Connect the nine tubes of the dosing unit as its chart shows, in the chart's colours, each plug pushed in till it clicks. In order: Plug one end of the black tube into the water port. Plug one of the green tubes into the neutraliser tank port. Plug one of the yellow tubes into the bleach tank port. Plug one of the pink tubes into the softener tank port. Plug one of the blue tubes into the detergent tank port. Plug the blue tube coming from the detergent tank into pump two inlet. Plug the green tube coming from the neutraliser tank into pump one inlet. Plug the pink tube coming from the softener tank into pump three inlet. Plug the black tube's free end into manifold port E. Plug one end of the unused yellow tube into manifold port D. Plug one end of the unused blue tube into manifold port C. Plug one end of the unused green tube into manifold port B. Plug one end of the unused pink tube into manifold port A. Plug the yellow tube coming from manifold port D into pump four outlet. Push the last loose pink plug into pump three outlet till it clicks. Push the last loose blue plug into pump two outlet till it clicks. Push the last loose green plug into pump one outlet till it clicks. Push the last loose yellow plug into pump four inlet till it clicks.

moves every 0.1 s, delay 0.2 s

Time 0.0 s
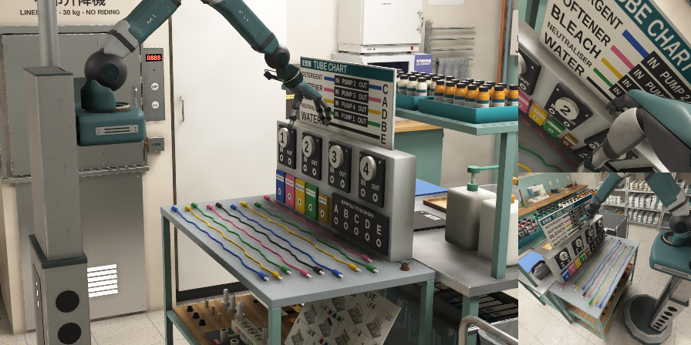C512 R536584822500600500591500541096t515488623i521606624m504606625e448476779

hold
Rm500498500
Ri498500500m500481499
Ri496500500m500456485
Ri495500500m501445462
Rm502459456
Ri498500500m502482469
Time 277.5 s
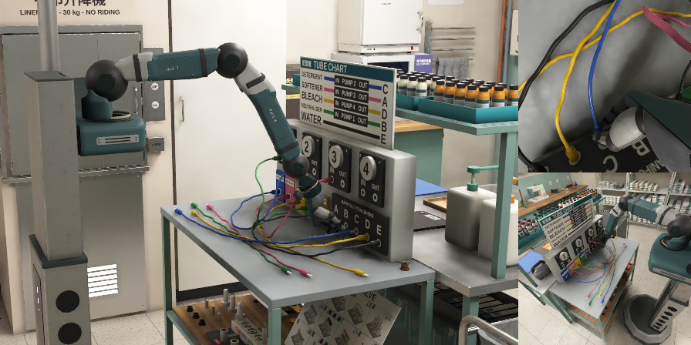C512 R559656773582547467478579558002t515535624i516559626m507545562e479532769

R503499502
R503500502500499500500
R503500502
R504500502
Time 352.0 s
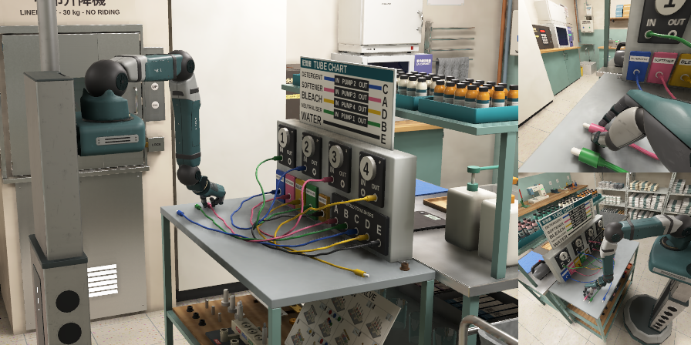C512 R454666884477577559593499537004t517533625i516561626m506543574e436541831

Rt501529487i505473487
R499503499m500500497
R499502499t501527489m500500497
R499501499m500500497
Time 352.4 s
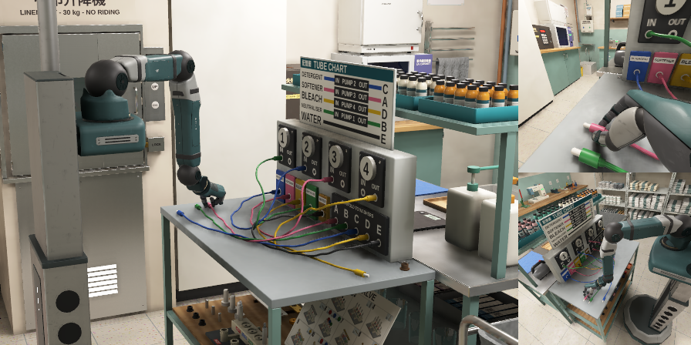C512 R454667884477577559593500537001t517535624i516559625m506544570e436541831

R499500499m500500497
R499499499
R499497499m500500497
R500495500t501520492i504480492m500500497
R500495500t500512496i502487496m500500497
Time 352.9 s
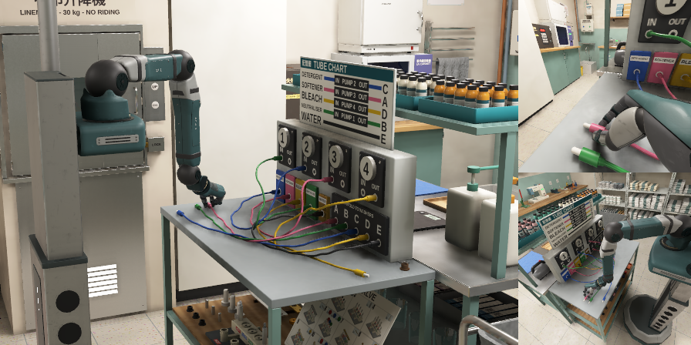C512 R454666884476578558593500537001t516535624i516559625m507544567e435540831

Ri501488496m500500497
R500499500t501512496m500501498
Rt502512496
hold
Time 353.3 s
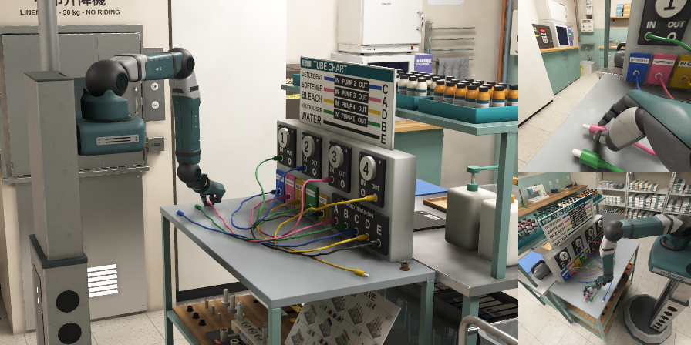C512 R454665884476578558593500537002t515535624i516560625m507544563e435539831

hold
R500503500
R500506500500499499500
hold
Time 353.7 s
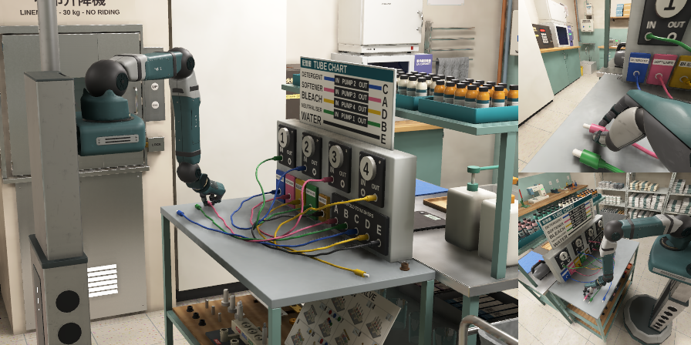C512 R454665884477578558593500537003t516535624i516560625m507545563e435539831

R500502500500500500500
R500500500
hold
Rt502510497i502489497
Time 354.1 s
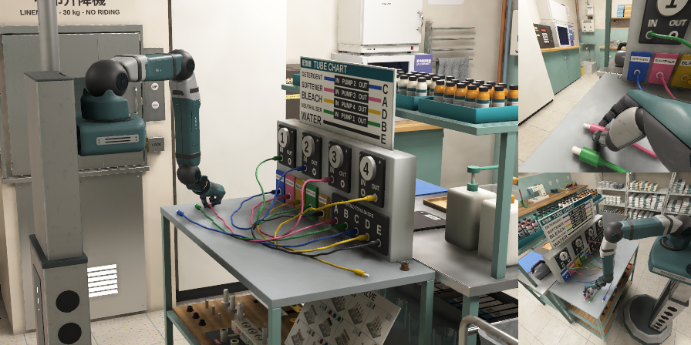C512 R454666884477578558593500538003t516535624i516560625m507545563e435540831

Rt501503499i501496499
R500499500t500499500i500501500
R500498500t499497500i499503500
R500497500t499495500i499505500
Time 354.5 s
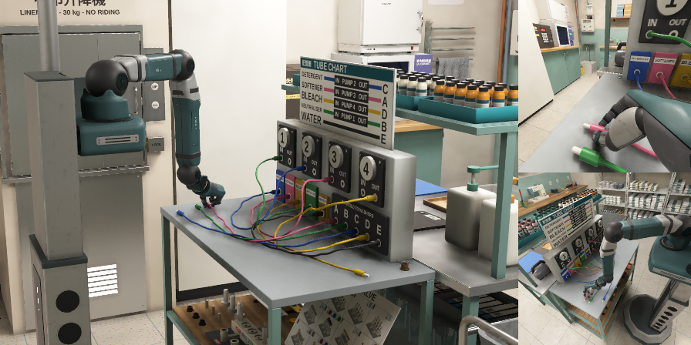C512 R454666884477578558593500538004t517534624i516560626m507545563e435540831

R500494499t499494500i499506500m500498503
R501491496i500503500m500499507
R503486490500501499500t500498500m500499505
R506483485500502500500m500500503
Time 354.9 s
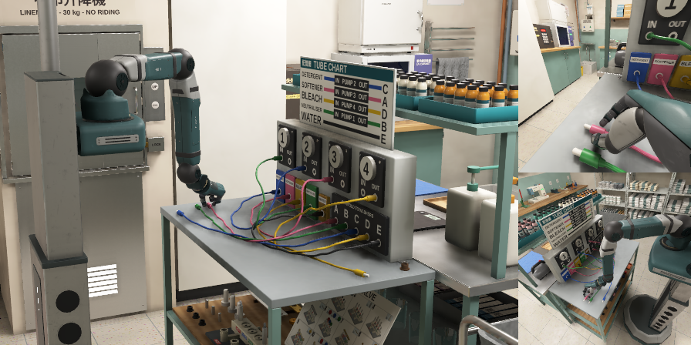C512 R454664884477578558593500537012t515528624i515566626m507544565e436538830

R506483483500503500500m500500502
R505486486
R503492492500501500500m500500502
Rm500500502
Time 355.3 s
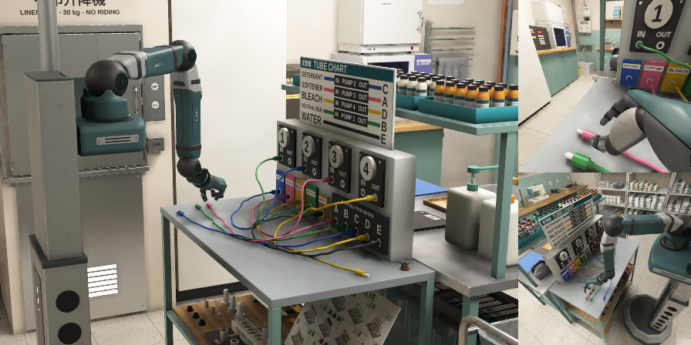C512 R456658878479578559594499535013t515527624i515567626m507543569e438531828

Rm500500502
Rm500500502
R500501501t500501500i500498500m499501503
R498507505t500505499i501494499m499501501
R496513511501499501500t500501500i500498500m500500502
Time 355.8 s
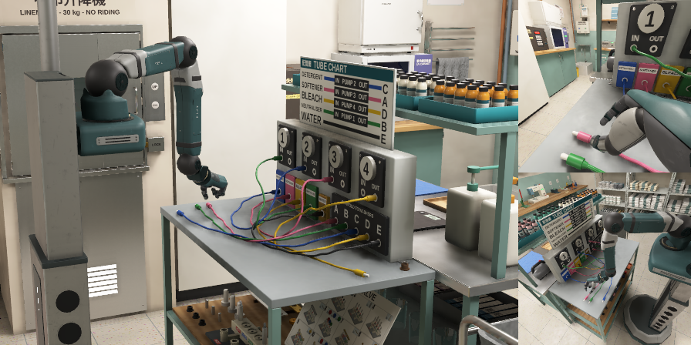C512 R457657876479578559594499534013t515527624i515567626m507543572e438530828

R495517515501498501500m500500501
R496517515i499502500
R501513512
R507506508
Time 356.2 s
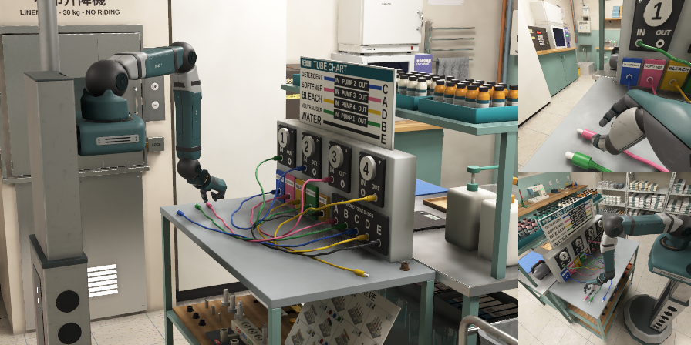C512 R455663882477577559593500536010t515529624i515564626m506543574e436537830

R511502505500501500500
R509501502
R500500500
R492500497500499500500t499501500
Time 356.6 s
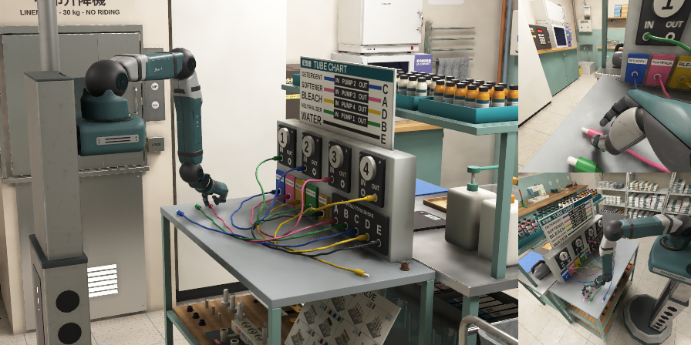C512 R458665885478577559594500535011t516528624i515565625m506544574e437539830

R491502497
R494504499
R498507501
R501507501500500500500
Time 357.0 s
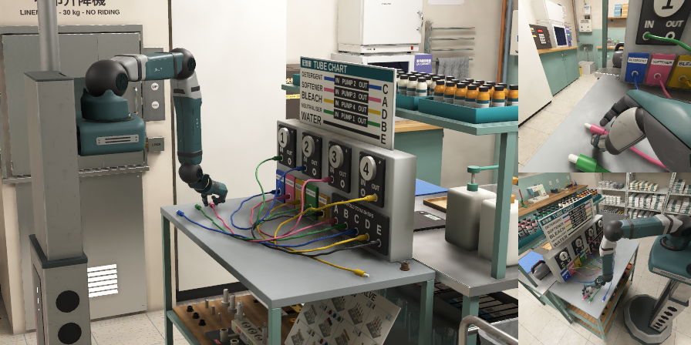C512 R455666884477577559593500536010t515529624i515565625m506544574e436540830

R501505500
Rt499500500
Rt498500500
hold
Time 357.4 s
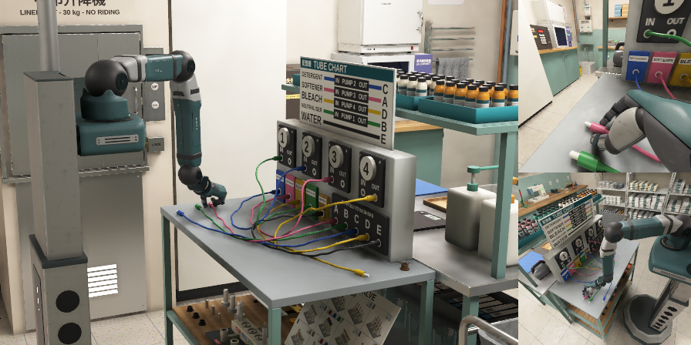C512 R455667884477577560593500536010t517529624i515564625m506544574e436541830

Rt498505500i500497501
hold
R500505500t498505500i500495500
Rt499505500i501493500
Rt498501500
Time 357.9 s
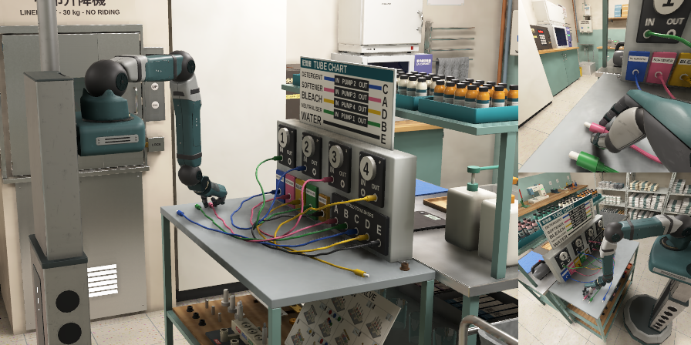C512 R455666884477577560593499536006t517532625i516562626m506544574e436541830

Rt499510496i501489496m500500499
Rt500521492i503480491m500500497
Rt502530487i505473486
Rt502528488m500500497
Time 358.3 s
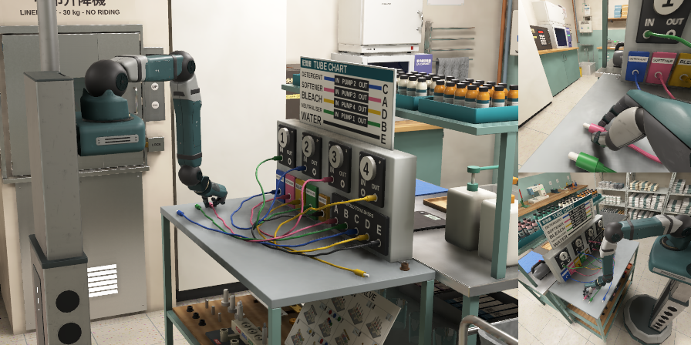C512 R455666884477577560593499536003t517533625i516559626m506544574e436541830

R499503500m500500497
Rm500500497
R499502499m500500497
R499501499
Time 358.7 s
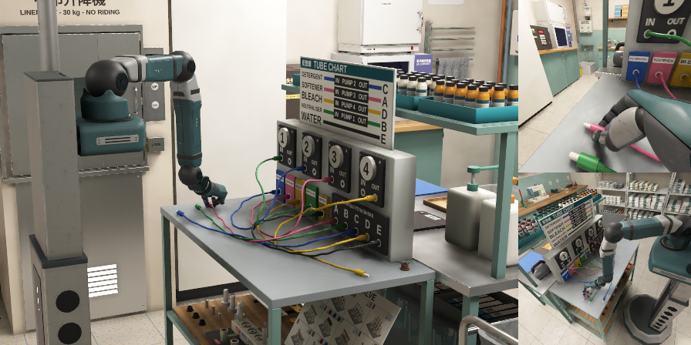C512 R455667884477577560593500536002t517535624i516559625m506544570e436541830

R499499499m500500497
R499498500
R500496500t501525490i504476489m500500497
R500495500t500517494i503483494m500500497
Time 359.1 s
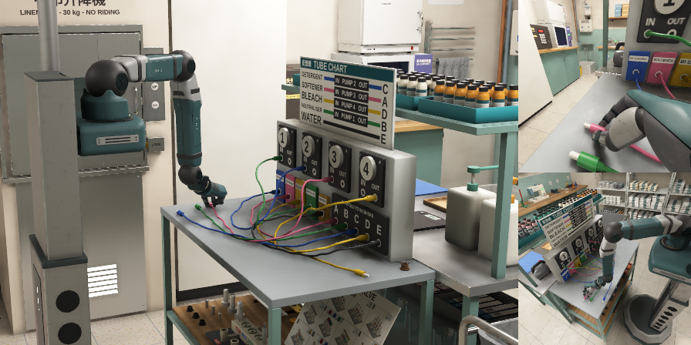C512 R455666884477577559593500536002t517535624i516559625m506544566e436540830

Rt500513496i501488496
Ri500487495m500501498
Rt502513496
hold
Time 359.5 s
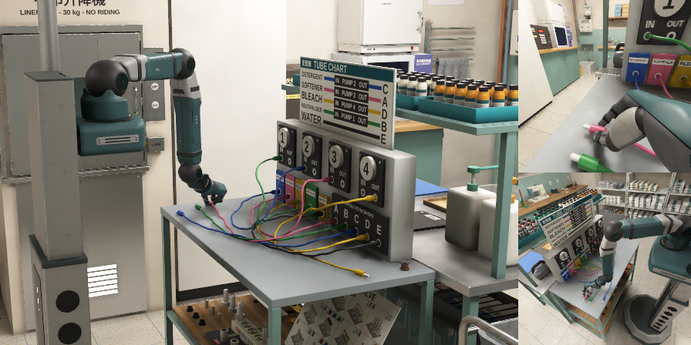C512 R455665884477577559593500536003t515534624i516559626m506544563e436539830

R500498499
R500490498
R501480497
R501468496
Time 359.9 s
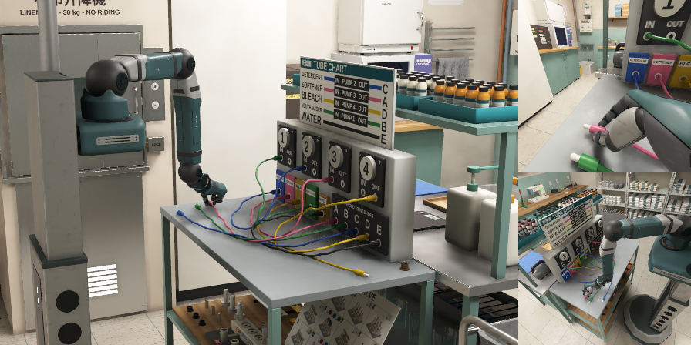C512 R455662884477577559593500536003t515534624i516559625m506545563e436537830

R501460496500501500500
R502456495t503515495i502486495
R502455495500501500500t503518494i503483494
R502455494500501501500t503520492i503481492
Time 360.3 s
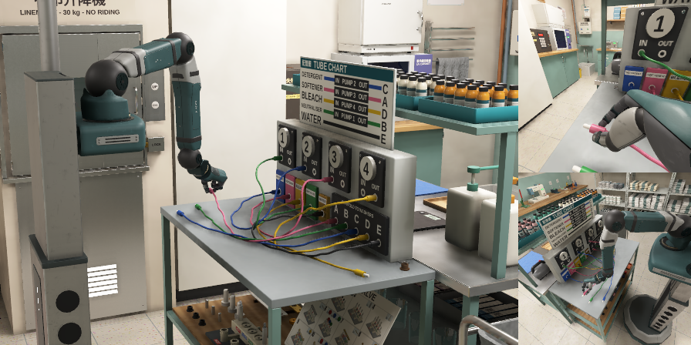C512 R456646882478577560594500535003t516534624i516559625m506545563e436522827

R504457491500503501500t503523491i504478491
R509460484500505503500t504525490i505475489
R515464477500508505500t504527488i506473487
R523472465500513507500
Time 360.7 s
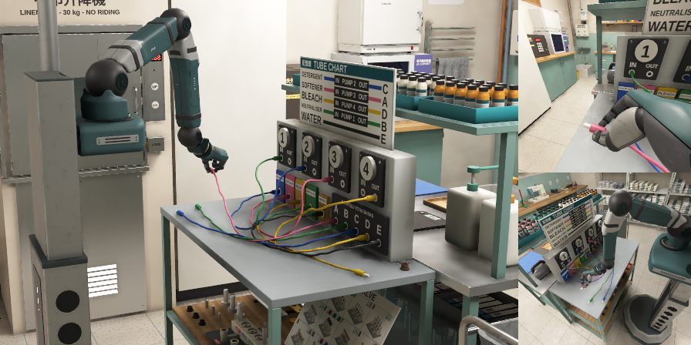C512 R459628877479577561596503529002t516535624i516559625m506545563e434505820

R531481454500518509500i505473487
R536490447501522511500
R539496445501524512500
R540498444502525512500
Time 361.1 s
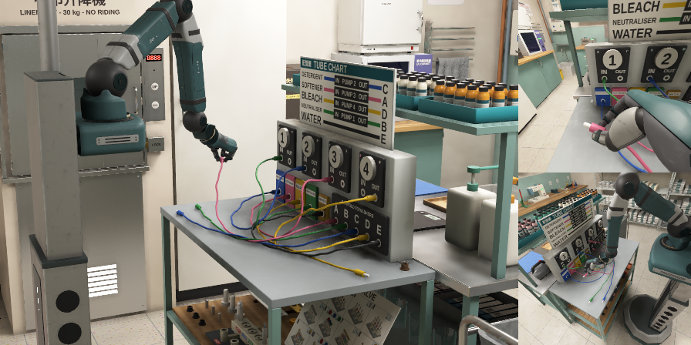C512 R470621861485574566599514507002t517535624i516559626m506545563e439494808

R540498443502525511500
R540497441502525511500
R541496441503526511500
R541495442503526510500
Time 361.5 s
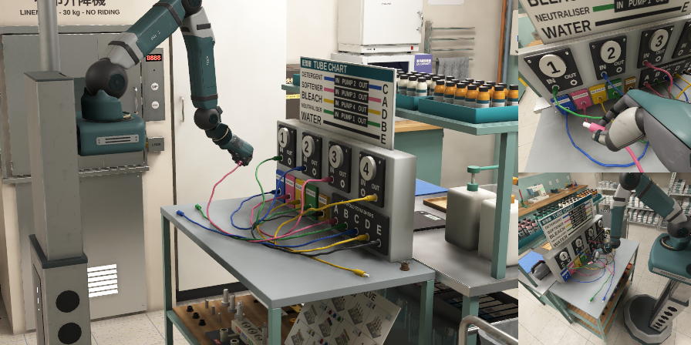C512 R487619839497570571591531474002t517535624i517559626m506545563e447489796

R541494442504526510500
R541494442504526509500
R541494444504525509500
R540497450503522507500
